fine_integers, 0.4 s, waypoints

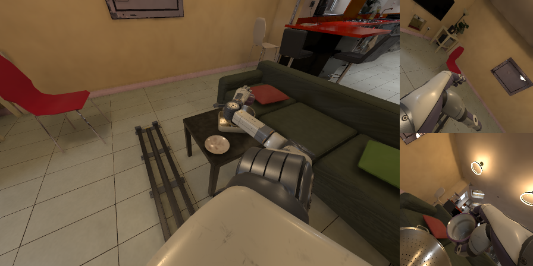R 347 -813 731, -2 -81 -59, 18 -58 79, 70, tips 15 4 125, 21 89 126, 4 90 125, -12 85 121, -27 86 109. L 541 34 1148, 39 -91 -11, -91 -40 10, 96, tips 15 12 123, 21 -106 124, 4 -106 125, -13 -107 122, -28 -104 102. Base. Camera 100 -65 1148, 44 -57 -69, -79 -61 0
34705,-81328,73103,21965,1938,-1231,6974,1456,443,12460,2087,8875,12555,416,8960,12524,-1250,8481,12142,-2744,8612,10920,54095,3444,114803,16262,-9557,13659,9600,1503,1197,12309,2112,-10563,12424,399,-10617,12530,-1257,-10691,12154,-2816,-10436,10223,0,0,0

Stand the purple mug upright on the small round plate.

34961,-76621,71970,24460,1761,3751,5513,1537,4153,11947,2031,6900,12449,490,7868,12424,-1162,7991,12076,-2748,8615,10918,54086,3467,114805,16261,-9553,13661,9600,1502,1195,12310,2112,-10563,12425,399,-10616,12531,-1257,-10692,12154,-2816,-10436,10223,21,-8,-1
